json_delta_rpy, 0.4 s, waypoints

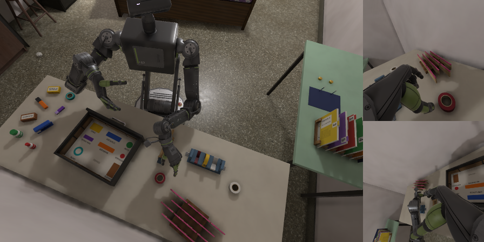R 413 -60 352, 8 99 -15, 91 -13 -38, 96, tips 15 -12 123, 21 106 124, 4 106 125, -13 107 122, -28 104 102. L 660 183 103, 46 -10 -88, -58 -78 -22, 49, tips 15 -3 124, 15 -90 126, 6 -44 74, -10 -40 66, -21 -39 59. Base. Camera 810 214 1024, -42 1 -91, -10 99 5

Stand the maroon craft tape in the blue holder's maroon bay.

{"right": {"position": {"x": 0.0, "y": 0.0, "z": 0.1}, "rotation": {"roll": -0.1, "pitch": 0.0, "yaw": 0.0}}, "left": {"position": {"x": 12.2, "y": -26.7, "z": -12.1}, "rotation": {"roll": -14.0, "pitch": -3.1, "yaw": 8.7}, "thumb": {"thumb_x": 0.1, "thumb_y": 0.3, "thumb_z": 0.0}, "index": {"index_x": 0.0, "index_y": -0.2, "index_z": 0.0}, "middle": {"middle_x": 0.0, "middle_y": 0.2, "middle_z": -0.8}, "ring": {"ring_x": 0.0, "ring_y": 0.1, "ring_z": -0.1}, "little": {"little_x": 0.2, "little_y": 0.0, "little_z": 0.1}}, "base": {"forward": 0.0, "left": 0.1, "turn_left": 0.0}}
